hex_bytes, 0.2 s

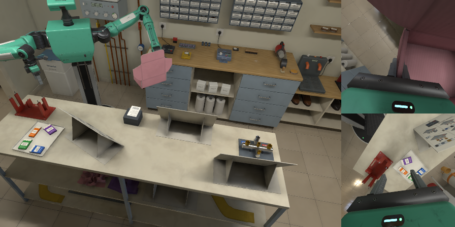R -848 915 1234, 0 100 0, 67 0 -74, 70. L -35 1144 1677, 23 90 -36, -85 0 -52, 9. Base. Camera 1308, 3 70 72, 100 -4 0

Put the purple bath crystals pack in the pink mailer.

7FC8048038008008005DC823A6186C7AE7FF896F60800800800
